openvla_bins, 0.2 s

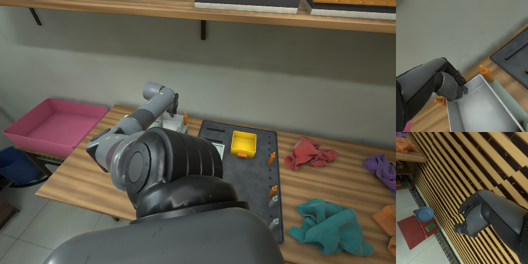R 420 702 -114, -1 69 73, 97 -16 16, 28, tips 17 24 124, 25 69 125, 6 68 125, -13 41 67. L -127 -91 966, 1 70 72, -28 69 -67, 0, tips 18 -38 123, 24 -51 125, 6 -51 124, -14 -43 56. Base. Head 80 45. Camera 750, 0 -70 -71

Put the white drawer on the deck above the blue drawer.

128 128 128 128 128 128 73 128 128 128 128 128 128 128 128 128 128 128 128 129 129 130 128 128 128 0 128 128 128 128 128 128 128 128 128 128 128 128 128 128 128 128 128
